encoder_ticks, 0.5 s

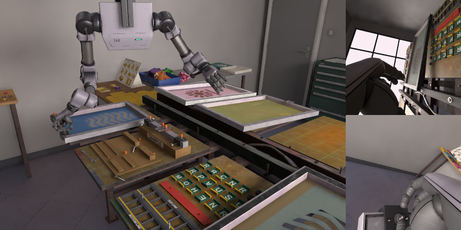R joints -26 3 109 -32 -94 109, 207 -390 45, 0 1 -100, -28 -96 -1, 10, tips 15 28 108, 22 64 110, 5 43 74, -11 40 66, -27 38 59. L joints -24 35 132 -11 -51 4, 427 413 282, 42 53 -74, -90 36 -26, 96, tips 15 12 123, 26 -105 124, 5 -106 125, -16 -106 122, -40 -102 103. Torso joints 707. Base. Camera 1662 -145 668, -90 23 -36, 25 97 0
1747,2078,3283,1679,983,3285,10,15,28,108,22,64,110,5,43,74,-11,40,66,-27,38,59,1776,2446,3552,1928,1463,2091,96,15,12,123,26,-105,124,5,-106,125,-16,-106,122,-40,-102,103,707,0,0,2048

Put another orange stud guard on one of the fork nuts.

1742,2082,3340,1680,937,3258,11,16,28,108,23,64,110,5,44,73,-11,40,66,-27,38,59,1776,2446,3552,1928,1463,2090,96,15,12,123,26,-105,124,5,-106,125,-16,-106,122,-40,-102,103,707,0,0,2048
